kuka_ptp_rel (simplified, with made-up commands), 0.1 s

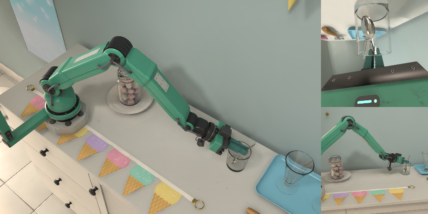R joints -20 48 93 -29 171, 671 242 97, 87 32 -37, -39 91 -15, 6. Camera 854 -459 1066, -41 52 -74, 79 62 0

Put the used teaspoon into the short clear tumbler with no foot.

PTP_REL {A1 0.00, A2 0.06, A3 -0.01, A4 -0.03, A5 0.00}
GRIP(21.0)
